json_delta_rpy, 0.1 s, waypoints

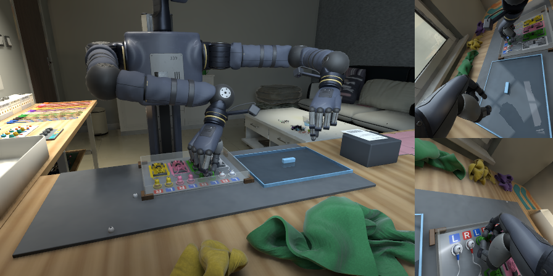R 526 37 22, 0 0 -100, 71 -70 0, 1, tips 17 34 107, 19 55 108, 6 45 64, -10 43 57, -22 41 52. L 529 357 105, 0 0 -100, -64 77 0, 7, tips 15 -31 125, 16 -63 126, 6 -43 74, -10 -40 66, -21 -39 59. Base. Camera 1110 -147 324, -91 28 -30, 30 96 -2

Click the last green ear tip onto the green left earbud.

{"right": {"position": {"x": 0.5, "y": 0.5, "z": -0.8}, "rotation": {"roll": -0.2, "pitch": 0.2, "yaw": -0.1}, "grip": 0.00, "thumb": {"thumb_x": 0.7, "thumb_y": 4.6, "thumb_z": -2.2}, "index": {"index_x": 0.3, "index_y": -3.6, "index_z": -2.1}, "middle": {"middle_x": 0.0, "middle_y": 0.1, "middle_z": 0.3}, "ring": {"ring_x": -0.3, "ring_y": -0.3, "ring_z": 0.5}, "little": {"little_x": 0.3, "little_y": 0.0, "little_z": -0.1}}, "left": {"position": {"x": 0.1, "y": 0.0, "z": -0.2}, "grip": 0.08, "thumb": {"thumb_x": -0.6, "thumb_y": 0.5, "thumb_z": 0.0}, "index": {"index_x": -0.1, "index_y": 0.8, "index_z": 0.0}, "middle": {"middle_x": 0.4, "middle_y": 0.5, "middle_z": -0.7}, "ring": {"ring_x": 0.0, "ring_y": 0.0, "ring_z": 0.2}, "little": {"little_x": 0.6, "little_y": 0.0, "little_z": -0.7}}}
